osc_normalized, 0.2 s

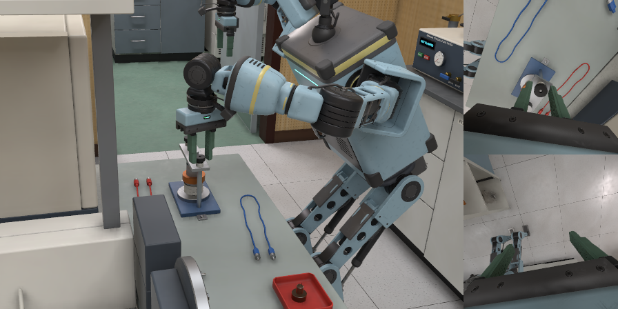R 305 -421 215, 0 0 -100, 0 -100 0, 110. L 586 324 152, 0 0 -100, 96 29 0, 33. Base. Camera 901 1500 716, -29 -86 -42, -95 30 4

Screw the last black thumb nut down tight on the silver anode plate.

[0.000, 0.000, 0.000, 0.000, 0.000, 0.000, -1.00, 0.000, 0.001, -0.002, -0.008, 0.000, 0.700, 0.40, 0.000, 0.000, 0.000]
